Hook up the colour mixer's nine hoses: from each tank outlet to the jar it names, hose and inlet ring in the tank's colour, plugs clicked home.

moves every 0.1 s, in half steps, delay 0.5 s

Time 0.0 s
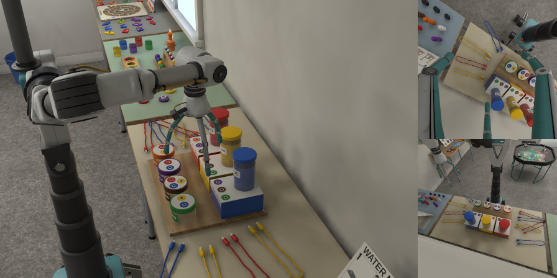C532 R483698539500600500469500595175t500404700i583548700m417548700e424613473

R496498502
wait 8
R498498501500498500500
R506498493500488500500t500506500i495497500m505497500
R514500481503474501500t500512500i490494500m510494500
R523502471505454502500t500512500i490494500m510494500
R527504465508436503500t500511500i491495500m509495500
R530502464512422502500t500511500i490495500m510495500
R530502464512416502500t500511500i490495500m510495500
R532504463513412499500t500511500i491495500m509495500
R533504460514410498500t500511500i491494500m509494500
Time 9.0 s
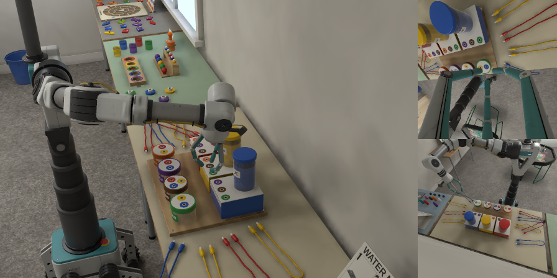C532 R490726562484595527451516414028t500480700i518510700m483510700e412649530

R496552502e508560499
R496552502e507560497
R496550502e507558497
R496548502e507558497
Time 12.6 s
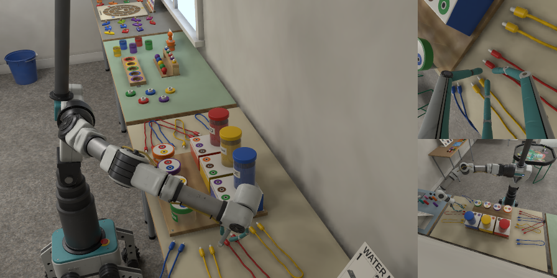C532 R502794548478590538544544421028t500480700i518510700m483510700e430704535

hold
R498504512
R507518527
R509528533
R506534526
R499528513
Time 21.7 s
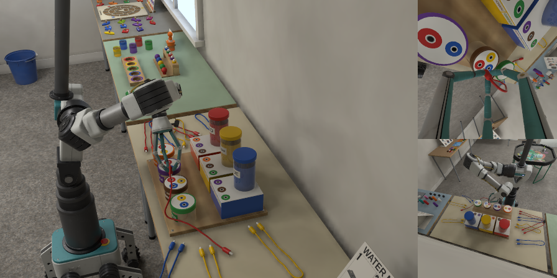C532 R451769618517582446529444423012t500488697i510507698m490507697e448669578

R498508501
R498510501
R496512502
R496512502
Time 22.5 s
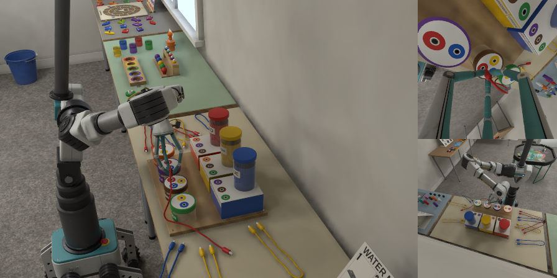C532 R451772618514589456531454417012t500488698i510507698m490507697e445673569

R498510501
R498512501t500516494i467485483
R498510501
R498510501
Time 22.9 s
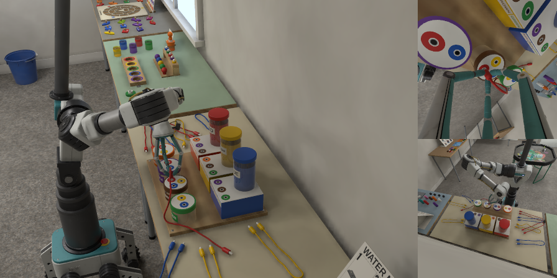C532 R451774618514589456531454417012t500488698i510507698m490507697e446674569

R500506500
hold
Rt500514496m532484484
hold
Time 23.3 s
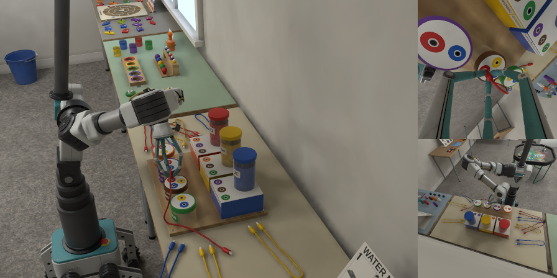C532 R451775618515588456531453417012t500489697i510509698m491509698e447674570

hold
R498502501t500510497i477489490m522490491
R497496499504500500500t500502499i494497498m505498498
R500486494522500506500t500499500i501500500m499500500e466532414
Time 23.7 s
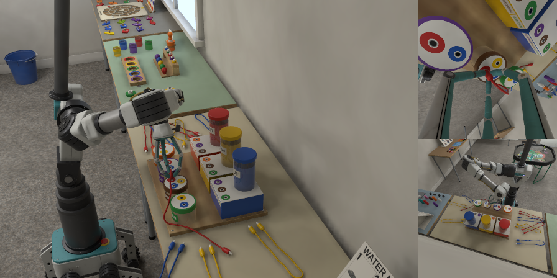C532 R451776618515588456531453417012t500489697i510509698m491509697e447674570

R502476488545500514500t500499500i501501500m499501500
R504468483562500520500t500499500
R503466481567500520500t500495502i503499501m497499501
R504472488552500515500i502498501
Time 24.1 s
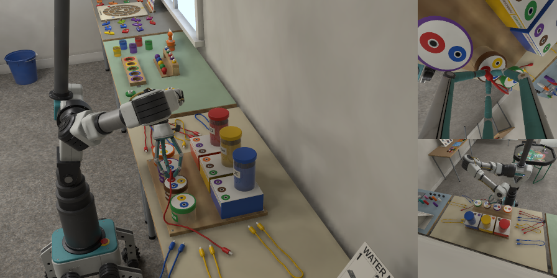C532 R451776618514588456531453417013t500489697i511509698m490509698e447674570

R502482495534500510500t500503500i495494499m505494499
Rt500513496i484490494m516490494
Rt500503501i498499501m502499501
R497498503t500500502i504503502m495503502
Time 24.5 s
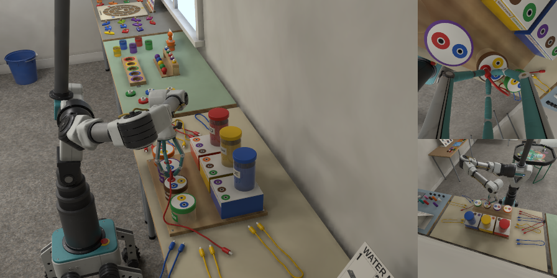C532 R451773618506598480534479408017t500487697i512510698m488510698e437682550

Rt500499501i498500500m501500500
Rt500506498i491495497m509495497
Rt500507497i489494496m511494496
Rt500503499i494497498m507496498
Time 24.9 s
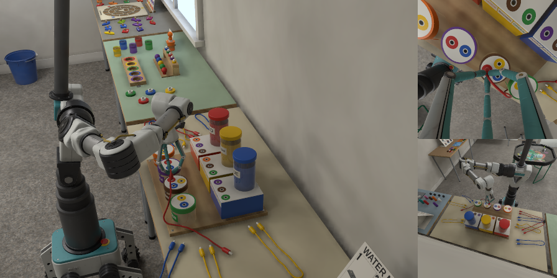C532 R452771617500600500535500406004t500492697i508503697m493503697e425695533

Rt500503499i494497498
R496502502
R498508501
R497514499
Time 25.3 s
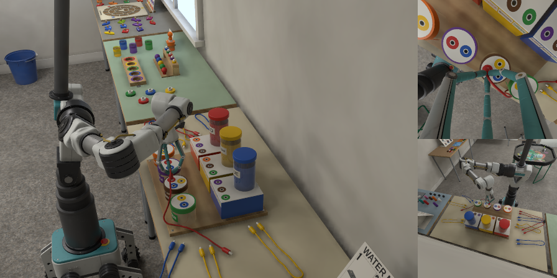C532 R451771618501600500535500406005t500491698i508504698m492504698e425695533

R497522499
R497526499
R497530499
R497530499
R498528496
hold
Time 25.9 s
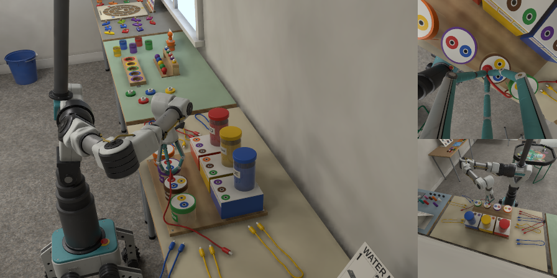C532 R451771617501600500534500406004t500491698i508504698m492504698e425695533

hold
R497508499
R498494501m507497499
R499486503t500502500i495498500m504498500
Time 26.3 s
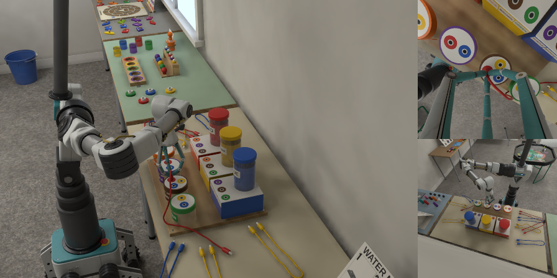C532 R451773618501600500534500406006t500491698i509504697m492504697e425696533

R497480503t500497501i501502501m498502501e498504496
R497476503t500490501i509506501m491506501
R497474503t500495501i506504501m495504501
R497462503t500493501i508505501m492505501
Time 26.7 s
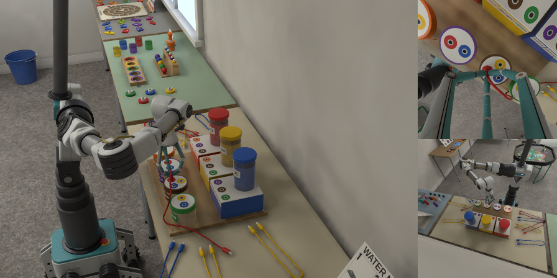C532 R451773617501600500534500406006t500491698i509504697m492504697e425696533

R497444503t500491500i508505500m492505500
R497418503t500485500i512507500m487507500
R498394501t500499500i501500500m499500500
R500374496500504500500t500505500i496498500m504498500
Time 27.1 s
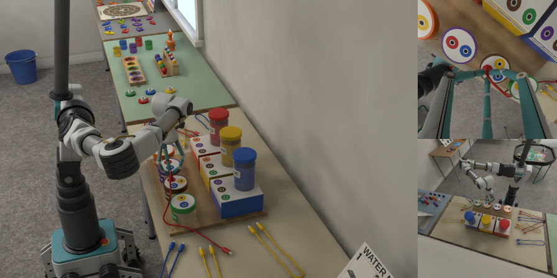C532 R451770618501600500535500406017t500484699i513507699m487507699e425696533

R506368489499512498500e486468504
R520390470496534495500e486482497
R532422452494560492500
R540462440493578488500
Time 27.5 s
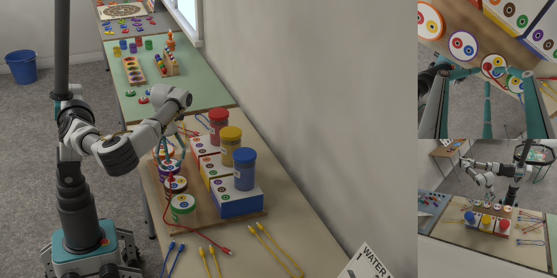C532 R452760618501600500534500406042t500472699i523514699m476514699e424693534

R543490437494586485500
R543514437496588484500
R547528435497588482500
R547538431499588481500
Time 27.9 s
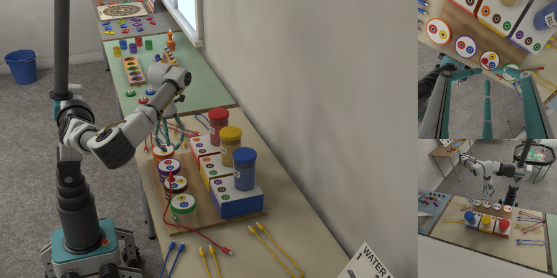C532 R454740614502600499523499403029t500479699i518510699m482510699e422687534

R550546427500588478500e482558473
R552554426502588478500
R553562424503586475500
R553566424504586474500
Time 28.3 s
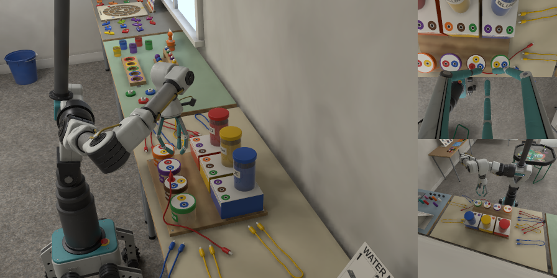C532 R462738603508599494473496404029t500479699i518510699m482510699e418688531

R553568424506586474500
R553572424508586473500
R554576426508584473500
R550578427509584470500
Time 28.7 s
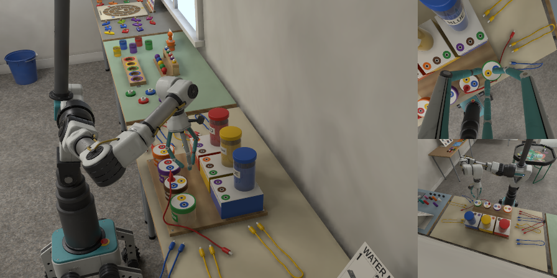C532 R472747590515598488428503430028t500479699i518510699m482510699e415696527

R549578430511584469500
R547582431514582466500
R546586433514580466500
R543588437513572469500
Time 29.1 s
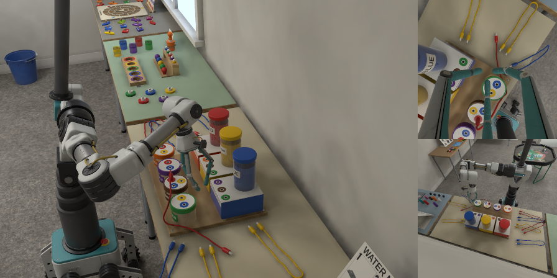C532 R482759576522596482405517475028t500479699i518510699m482510699e411707523

R540586444513560473500
R531578455509540481500
R521568467505524487500
R513550479
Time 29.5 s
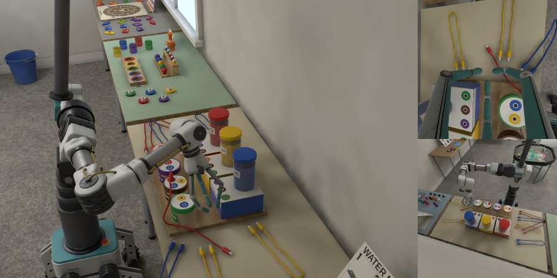C532 R491773563529593477409534524028t500479699i518510699m482510699e407716520

R507536491
R501520497
R498510501500500500500
hold
